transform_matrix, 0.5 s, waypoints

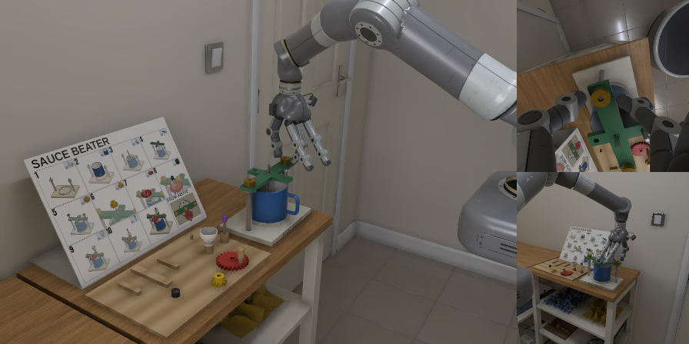R 693 -82 172, 1 0 -100, -97 26 -1, 42, tips 0 -36 177, 30 124 158, 0 29 178, -30 122 160. Camera -42 1059 669, 54 -75 -38, -80 -60 3
matrix: -0.262 -0.965 0.006 0.693 -0.965 0.262 -0.003 -0.082 0.001 -0.006 -1.000 0.172; gripper: 0.042; thumb: 0.000 -0.036 0.177; index: 0.030 0.124 0.158; middle: 0.000 0.029 0.178; ring: -0.030 0.122 0.160

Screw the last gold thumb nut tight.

matrix: -0.260 -0.966 0.005 0.693 -0.966 0.260 -0.003 -0.081 0.001 -0.006 -1.000 0.173; gripper: 0.037; thumb: 0.000 -0.031 0.176; index: 0.030 0.125 0.157; ring: -0.030 0.126 0.157
